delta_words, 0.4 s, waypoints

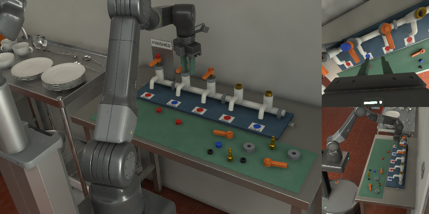R 40 731 1359, 0 100 0, 61 0 -79, 34. Base. Camera 894, -5 55 83, 100 9 0

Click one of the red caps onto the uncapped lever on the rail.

R left 124 down 101 near 32 ccw 18 B500500500
